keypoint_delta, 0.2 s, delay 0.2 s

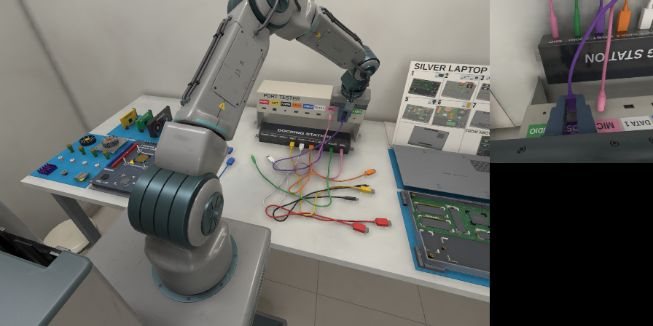R 330 434 751, 9 94 34, -96 -1 28, 12. Base. Camera 550, -2 64 77, 100 3 0

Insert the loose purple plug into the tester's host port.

R503501511491498506513498500
